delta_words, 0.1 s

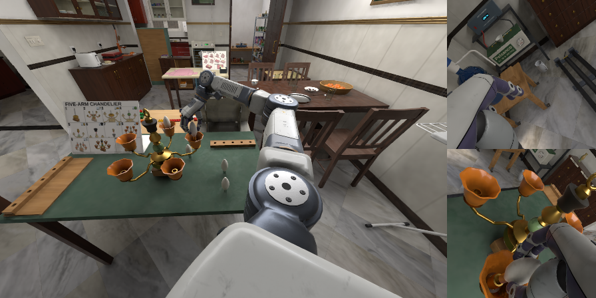R -140 375 592, -1 100 -2, -85 -2 -53, 28, tips 15 26 124, 24 68 125, 6 69 125, -10 43 56, -22 42 51. L -607 297 -391, -9 100 0, 99 9 5, 96, tips 15 10 124, 24 -101 126, 6 -104 125, -10 -40 66, -22 -39 59. Base. Head -63 40. Camera 1374, 0 64 77, 100 0 0

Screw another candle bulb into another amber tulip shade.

R down 3 tipaway 0 close 15t501513497i499494499m500493497r500500500l500500500 L right 0t500500500i500497499m500500500r500500500l500500500 B500500500 E500500
